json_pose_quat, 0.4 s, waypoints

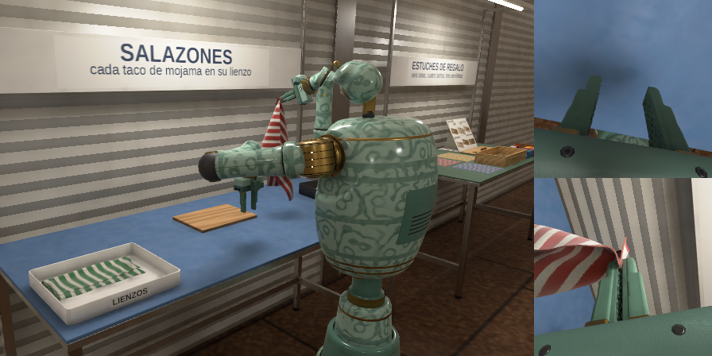R 568 -150 524, 89 18 -42, 43 2 90, 2. L 445 142 138, 0 0 -100, 5 -100 0, 42. Base. Camera -756 1182 643, 71 -67 -24, -68 -73 2
{"right": {"position": [0.568, -0.150, 0.524], "rotation": [0.327, 0.556, 0.634, 0.427], "gripper": 0.002}, "left": {"position": [0.445, 0.142, 0.138], "rotation": [0.001, -1.000, -0.027, -0.002], "gripper": 0.042}, "base": [0.000, 0.000, 0.000]}

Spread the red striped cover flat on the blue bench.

{"right": {"position": [0.568, -0.151, 0.524], "rotation": [0.327, 0.556, 0.633, 0.427], "gripper": 0.000}}
